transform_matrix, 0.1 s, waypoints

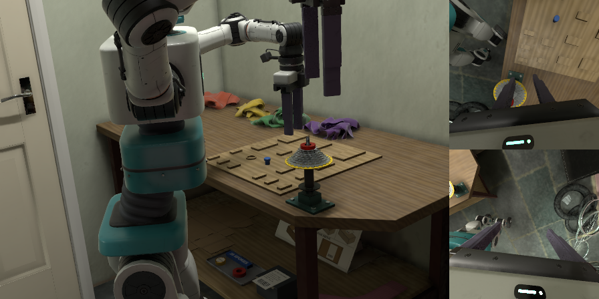R 333 -425 460, 0 0 -100, 0 -100 0, 128. L 389 187 195, -1 0 -100, 59 81 -1, 48. Base. Camera 136 -1299 650, 4 95 -32, 99 -6 -8
right matrix: 1.000 0.000 0.001 0.333 0.000 -1.000 0.000 -0.425 0.001 0.000 -1.000 0.460; gripper: 0.128
left matrix: -0.806 0.592 -0.007 0.389 0.593 0.806 -0.001 0.187 0.005 -0.005 -1.000 0.195; gripper: 0.048
base: 0.000 0.000 0.000

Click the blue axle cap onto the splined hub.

right matrix: 1.000 0.000 0.001 0.333 0.000 -1.000 -0.002 -0.426 0.001 0.002 -1.000 0.460
left matrix: -0.932 0.361 -0.003 0.369 0.361 0.932 0.001 0.274 0.003 0.000 -1.000 0.143; gripper: 0.031
